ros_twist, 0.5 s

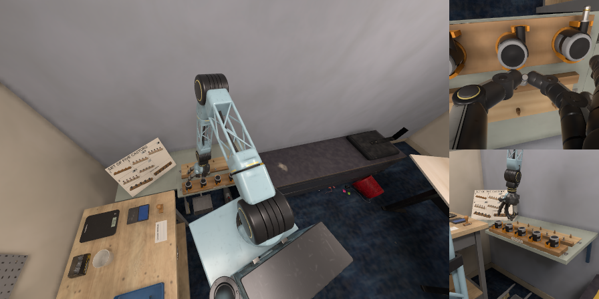R 581 76 986, 6 16 -98, 35 92 17, 4, tips 0 -15 175, 30 98 176, 0 13 178, -30 100 174. Base. Camera 6 168 2048, 54 -28 -79, -47 -89 0

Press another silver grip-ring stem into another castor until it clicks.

twist: {linear: {x: -0.104, y: 0.038, z: 0.002}, angular: {x: -0.17, y: -0.67, z: 0.00}}
gripper: {position: 0.000}
thumb: {thumb_x: 0.000, thumb_y: 0.000, thumb_z: 0.000}
index: {index_x: 0.000, index_y: 0.000, index_z: 0.000}
middle: {middle_x: 0.000, middle_y: 0.000, middle_z: 0.000}
ring: {ring_x: 0.000, ring_y: -0.010, ring_z: 0.004}
cmd_vel: {linear: {x: 0.000, y: 0.000}, angular: {z: 0.000}}
